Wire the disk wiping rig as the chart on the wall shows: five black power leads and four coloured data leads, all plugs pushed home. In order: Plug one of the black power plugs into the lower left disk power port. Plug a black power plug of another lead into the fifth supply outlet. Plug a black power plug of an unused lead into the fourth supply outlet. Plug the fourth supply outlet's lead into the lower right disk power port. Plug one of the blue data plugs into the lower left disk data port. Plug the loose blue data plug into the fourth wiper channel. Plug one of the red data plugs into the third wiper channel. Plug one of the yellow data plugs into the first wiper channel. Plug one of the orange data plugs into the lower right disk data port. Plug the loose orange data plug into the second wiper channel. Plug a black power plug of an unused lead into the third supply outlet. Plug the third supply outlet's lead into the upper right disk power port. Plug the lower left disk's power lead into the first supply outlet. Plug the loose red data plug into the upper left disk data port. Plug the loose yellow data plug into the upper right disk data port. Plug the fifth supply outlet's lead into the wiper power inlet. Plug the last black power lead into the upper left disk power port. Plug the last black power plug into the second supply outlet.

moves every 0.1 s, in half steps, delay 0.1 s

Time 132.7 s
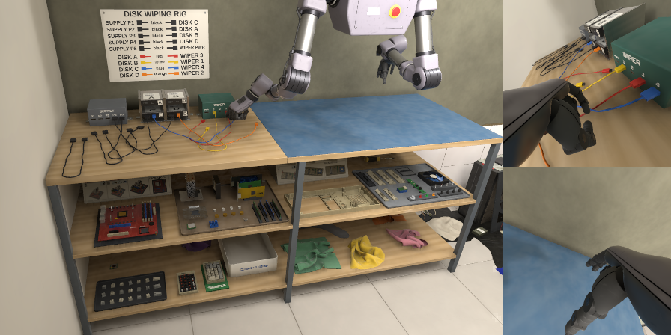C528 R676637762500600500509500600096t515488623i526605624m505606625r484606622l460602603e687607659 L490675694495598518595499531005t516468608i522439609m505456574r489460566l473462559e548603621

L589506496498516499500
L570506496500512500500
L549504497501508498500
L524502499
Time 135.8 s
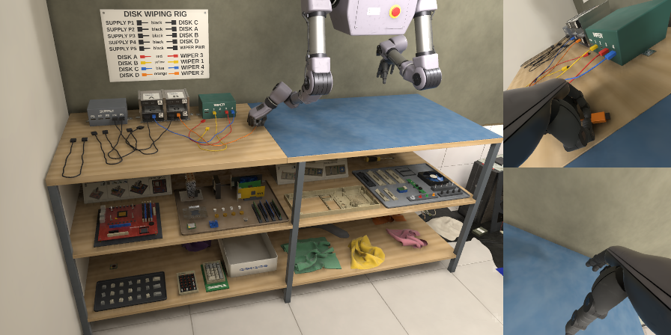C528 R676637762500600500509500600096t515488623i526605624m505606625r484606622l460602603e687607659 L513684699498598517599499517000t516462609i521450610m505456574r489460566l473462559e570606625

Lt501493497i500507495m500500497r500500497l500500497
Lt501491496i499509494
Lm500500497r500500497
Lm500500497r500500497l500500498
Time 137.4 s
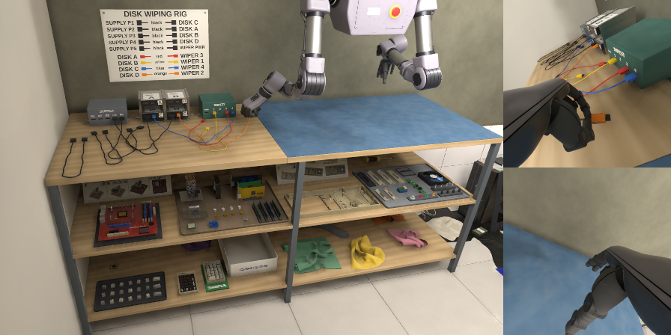C528 R676636762500600500509500600096t515488623i526605624m505606625r484606622l460602603e687607659 L505673697496598517594498534000t516462608i521451610m505456564r488458557l472460551e563606625

L431486493499474502500m500499499r500500499l500500499
L423500492497480501500t501493497i500507495r500499499
L417512494498484499500t500495498i499505497
L420518496500486500500i499505496
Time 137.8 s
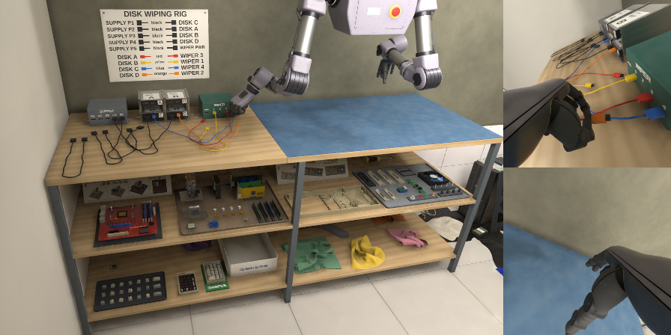C528 R676636762500600500509500600096t515488623i526605624m505606625r484606622l460602603e687607659 L488670696492598515585498553000t516462608i521451610m505455564r488457557l472460551e548606627

L438518494499488502500t500494497i499506496r500500499
L455512496499492502500t501493497i500507495m500500499
L478506498500496500500t501492496i500508494
L494502499t501493497i500507495
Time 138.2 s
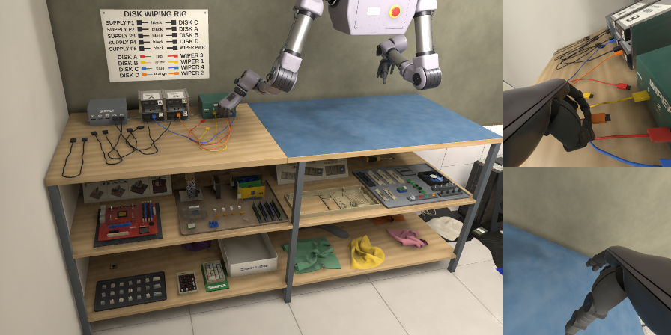C528 R676636762500600500509500600096t515488623i526605624m505606625r484606622l460602603e687607659 L475673695491598515580499559000t516462608i521451610m505455563r488457556l472460551e536604631

Lt500496498i500505497
Li500504497m500500501r500500501
Lm500501502l500500501
Lr500501502
L500500500
hold
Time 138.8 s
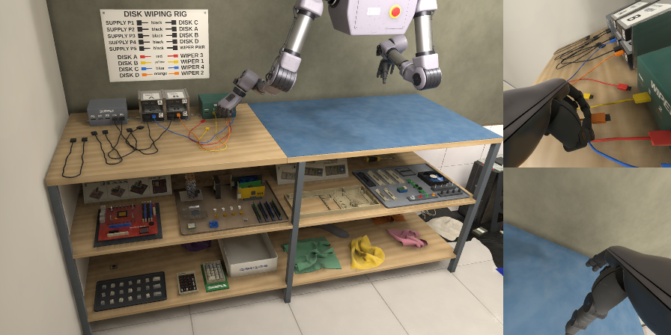C528 R676636762500600500509500600096t515488623i526605624m505606625r484606622l460602603e687607659 L475673695491598515580499560000t516462608i521451610m505456564r488458557l472460552e535604632

hold
L495506516502500501500m500500501
L491512534505498503500
L488514547508498502500
L488514547508498502500
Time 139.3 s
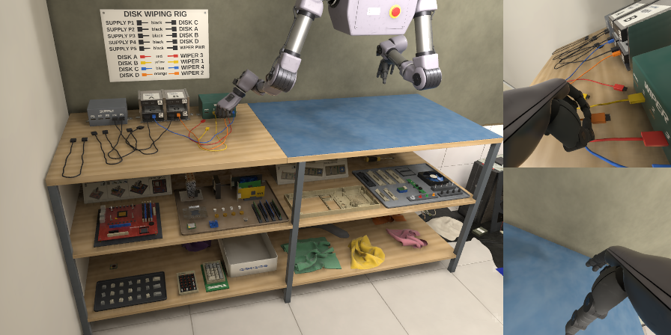C528 R676637762500600500509500600096t515488623i526605624m505606625r484606622l460602603e687607659 L474674698490598517580498560000t516462608i521451610m505456565r488458558l472460552e536606635

L488508542
L490504539
L493502531
L494500522
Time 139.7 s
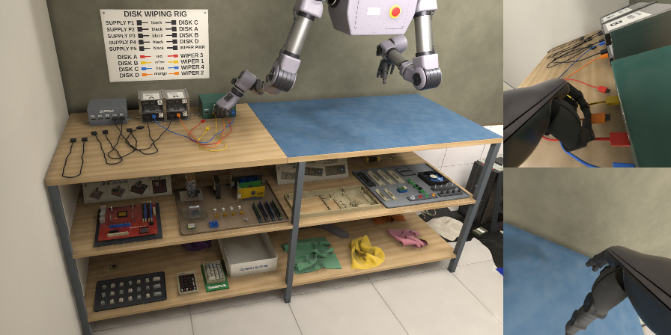C528 R676636762500600500509500600096t515488623i526605624m505606625r484606622l460602603e687607659 L472676707489597520580497561000t516462608i521451610m505456565r488458558l472460552e536608645

L495498516
L496500514
L496500514
L498496515
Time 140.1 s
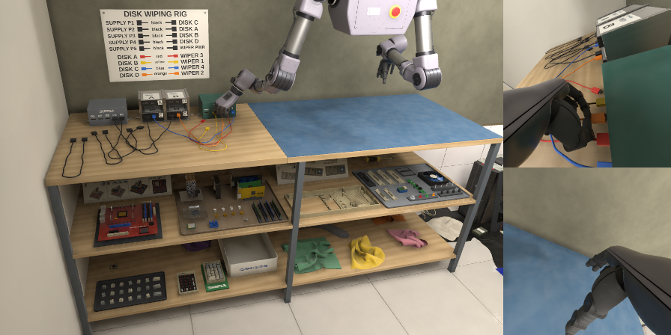C528 R676637762500600500509500600096t515488623i526605624m505606625r484606622l460602603e687607659 L470676712489597520580497561000t516462608i521451609m505456565r488458558l472460552e536609649

L497494520t501495498i500505497m500500499
L495494523i500506497r500499499
L495494523t501494497i499507495m500499498l500500499
Lt501493497i499508495
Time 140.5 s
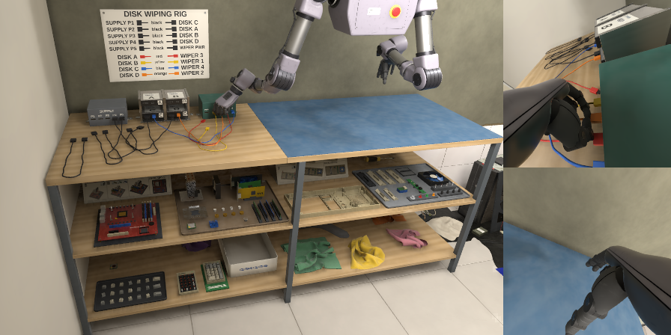C528 R676637761500600500509500600096t515488623i526605624m505606625r484606622l460602603e687607659 L470676713489598519579497561000t515461608i521450610m505456565r488458558l472460552e536609651

Lt501493496i499509494r500500499
Lt501492496m500500499
hold
L496494526
L494494532
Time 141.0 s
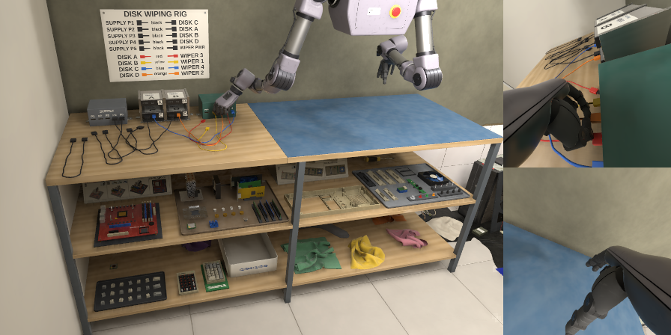C528 R676637761500600500509500600096t515488623i526605624m505606625r484606622l460602603e687607659 L470676713489598519579497561000t515460608i521450610m505455563r488457556l472460551e536609651

hold
L495494523i499510494
L496496514
L498500503
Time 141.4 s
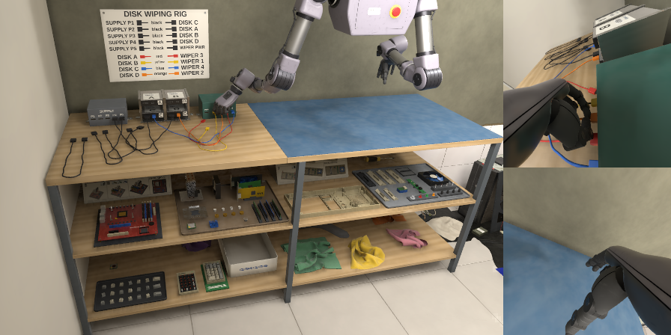C528 R676637761500600500509500600096t515488623i526605624m505606625r484606622l460602603e687607659 L470676714489598519579497561000t515460608i521449610m505455563r488457556l472460551e536609653

L499500497
L501502491
hold
Lt501495498i499507496
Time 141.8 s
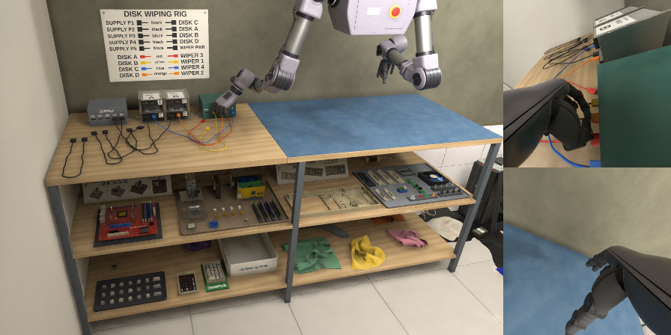C528 R676636762500600500509500600096t515488623i526605624m505606625r484606622l460602603e687607659 L470676714489597520580497560000t515461608i521450610m505455563r488457556l472460551e536609650

Lt501494497i499508495
Lt502493496
Lt502491496i499509494
hold
Lt502495497i500504495m500501503r500501502l500500502
Lt501501499i501495498m500501506r500502506l501502505
Lt501506500i501489500m500502508r500501507l501502506
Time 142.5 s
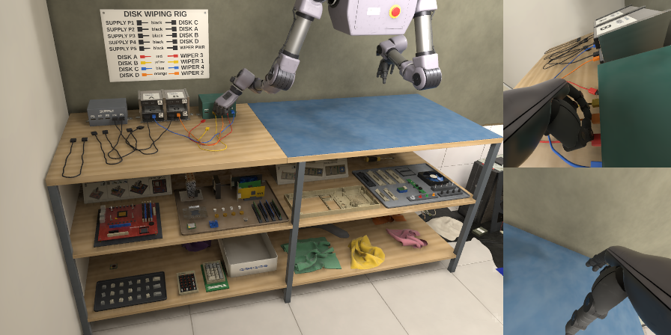C528 R676636762500600500509500600096t515488623i526605624m505606625r484606622l460602603e687607659 L470676713488597520580497560000t515461608i521450609m505456564r488458557l472460552e536609650

Lt500507501i501489501m500501508r500501506l500501505
Lt500507501i501492501m500500506r500501505l500500504
Li501495500
Lt500503500
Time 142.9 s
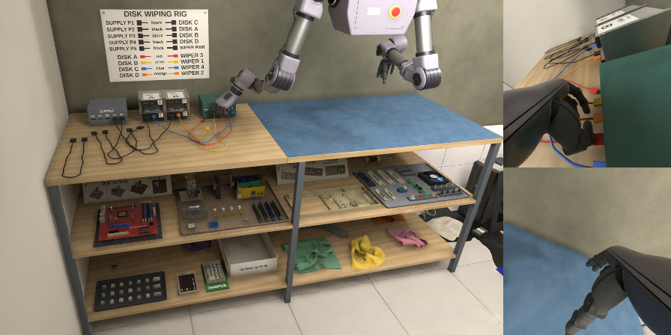C528 R676637762500600500509500600096t515488623i526605624m505606625r484606622l460602603e687607659 L470677712489597520580497561005t515468608i522440609m505457574r489460565l473462559e536609650

L501498498
L502482492i500499501
L504468482t500500501i500501500
L508472460498504499500t500498500i500502500
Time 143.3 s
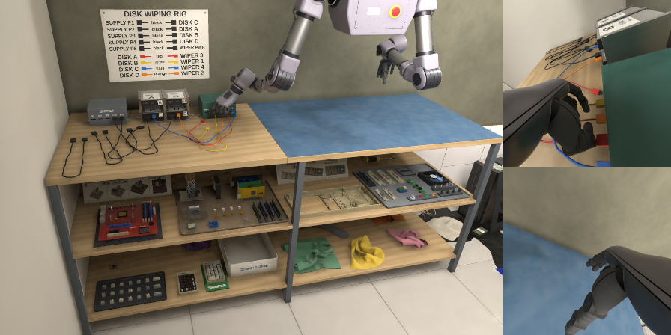C528 R676636762500600500509500600096t515488623i526605624m505606625r484606622l460602603e687607659 L470674711488597520580497561008t515470608i522437610m505457574r489460566l473462559e536608648

L516484439497506498500
L521494424494508499500
L522498419495510497500
L518500433495508497500
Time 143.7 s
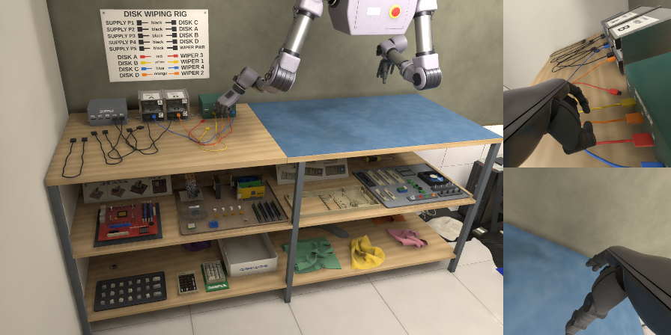C528 R676636762500600500509500600096t515488623i526605624m505606625r484606622l460602603e687607659 L474671697490598517582498557005t515468608i522439609m505457574r489460566l473462559e535605634

L511500452497504498500
L506500478498502499500
L502500492
hold
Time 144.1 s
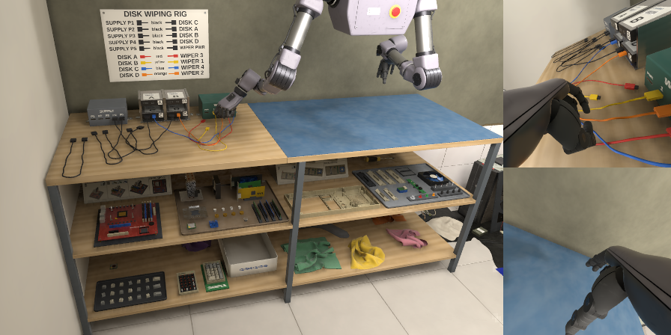C528 R676637762500600500509500600096t515488623i526605624m505606625r484606622l460602603e687607659 L476671689492598516584498554005t515468608i522439609m505457574r489460566l473462559e534600623

hold
B500501500
B500506500
B500514500
B500524501
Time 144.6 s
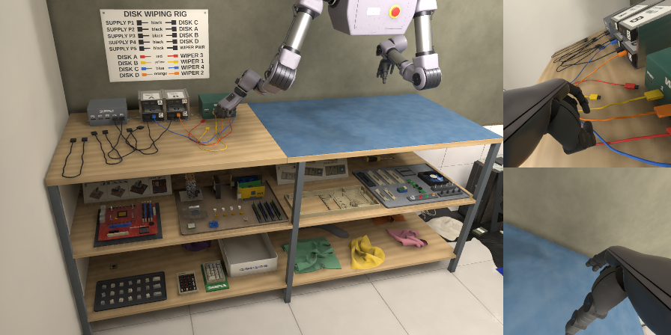C528 R675636762500600500509500600096t515488623i526605624m505606625r484606622l460602603e686607659 L476671689492598516584498554005t515468608i522439609m505457574r489460566l473462559e533600623

B500534501
B500543501
B500550501
B500556501
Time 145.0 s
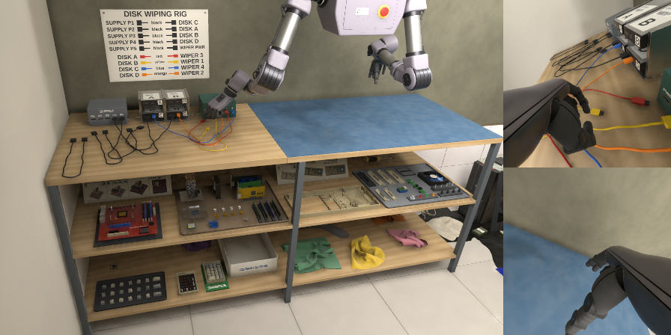C528 R662636758500600500509500600096t515488623i526605624m505606625r484606622l460602603e673607656 L462671685492598515584498554005t515468608i522439609m505457574r489460566l473462559e520600619

B500562501
B500566501
B500567501
B500569501
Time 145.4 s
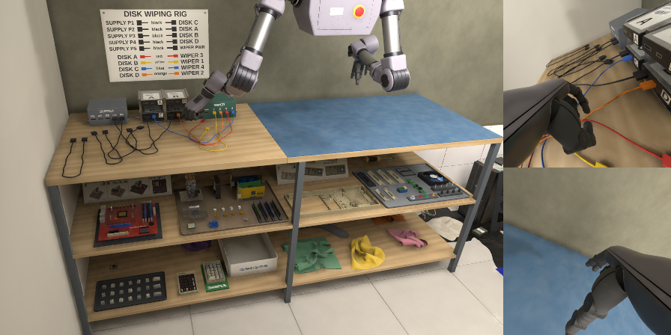C528 R636637751500600500508500600096t515488623i526605624m505606625r484606622l460602603e648607649 L437671677492598515584499554005t515468608i522439609m505457574r489460566l473462559e495600612

B499567501
B499566501
B500561501
B500556501
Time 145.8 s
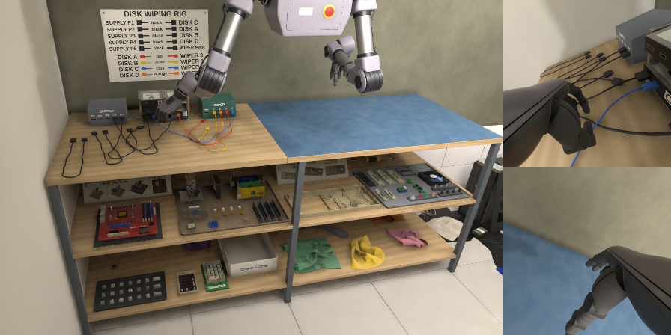C528 R607637744500600500508500600096t515488623i526605624m505606625r484606622l460602603e619607641 L408671669492598515584499555005t515468608i522439609m505457574r489460566l473462559e466600604

B500550501
B500542501
B500533501
B500524500
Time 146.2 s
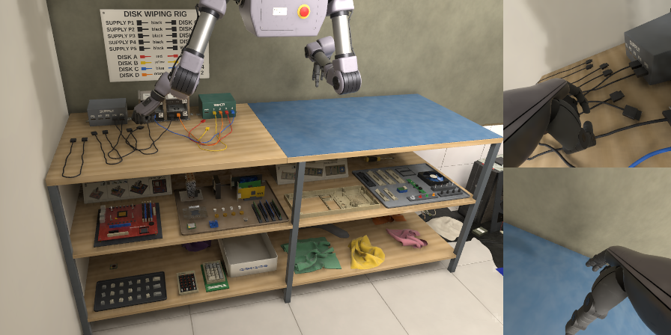C528 R585637738500600500508500600096t515488623i526605624m505606625r484606622l460602603e598607636 L386670662492598515584499555005t515468608i522439609m505457574r489460566l473462559e445600597

B500514500
hold
hold
L479506496 B500500500
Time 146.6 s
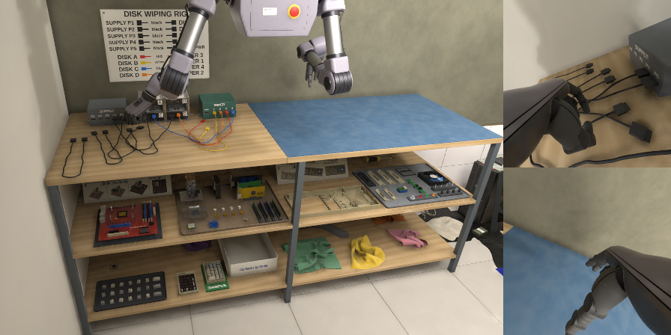C528 R578637736500600500508500600096t515488623i526605624m505606625r484606622l460602603e591607634 L379671661492598515583498555005t515468608i522439609m505457574r489460566l473462559e438600595

L447508490
L418510484
L407516482
L403516481500502500500
